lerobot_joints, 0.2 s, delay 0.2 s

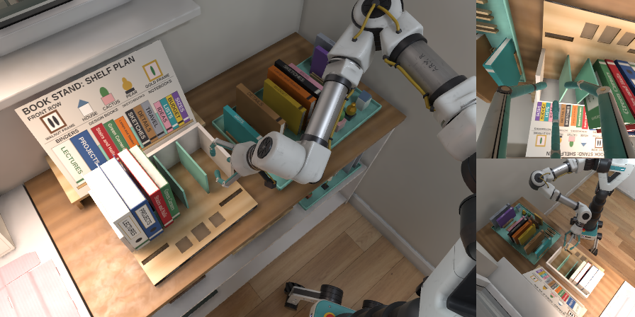R joints 97 52 -123 135 36 -83 54, 562 -233 183, 56 -24 -79, 68 68 28, 44, tips 0 -29 200, 25 14 200, -24 14 199. Torso joints 403. Base. Camera 350 214 1007, 18 -49 -85, -94 -34 0
{"j1.pos": 97.4, "j2.pos": 52.3, "j3.pos": -123.1, "j4.pos": 134.8, "j5.pos": 36.4, "j6.pos": -82.9, "j7.pos": 54.3, "grip.pos": 25, "thumb_x.pos": 0.0, "thumb_y.pos": -28.5, "thumb_z.pos": 199.9, "index_x.pos": 24.5, "index_y.pos": 14.2, "index_z.pos": 199.6, "middle_x.pos": -24.5, "middle_y.pos": 14.1, "middle_z.pos": 199.4, "t1.pos": 402.9, "forward.pos": 0.0, "left.pos": 0.0, "turn_left.pos": 0.0}

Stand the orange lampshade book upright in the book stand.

{"j1.pos": 105.4, "j2.pos": 70.8, "j3.pos": -121.3, "j4.pos": 132.9, "j5.pos": 50.7, "j6.pos": -72.3, "j7.pos": 24.9, "grip.pos": 25, "thumb_x.pos": 0.0, "thumb_y.pos": -28.7, "thumb_z.pos": 199.9, "index_x.pos": 24.9, "index_y.pos": 14.3, "index_z.pos": 199.7, "middle_x.pos": -24.7, "middle_y.pos": 14.4, "middle_z.pos": 199.4, "t1.pos": 404.2, "forward.pos": 0.0, "left.pos": 0.0, "turn_left.pos": 0.0}
